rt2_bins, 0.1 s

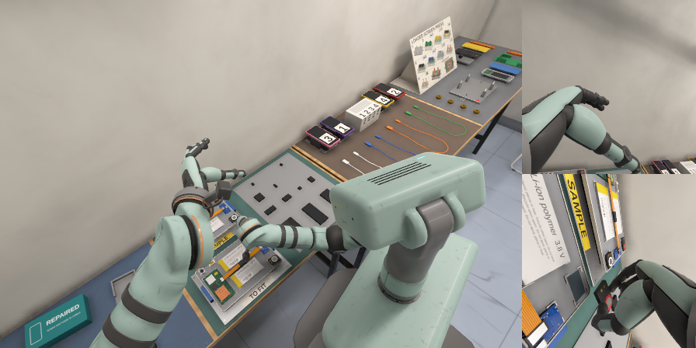R 499 -89 52, -3 -53 -85, 100 -4 0, 13, tips 15 22 91, 14 56 92, 6 38 52. L 392 48 563, 7 -93 -37, -97 2 -24, 81, tips 13 10 103, 18 -89 104, 3 -89 105. Base. Camera 58 286 942, 48 -49 -73, -76 -64 -7

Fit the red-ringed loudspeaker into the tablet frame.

0 126 134 125 128 128 121 255 128 128 128 128 128 128 128 128 128 128 128 128 128 128 128 0 128 128 128 128 128 128 128 128 128 128 128 128
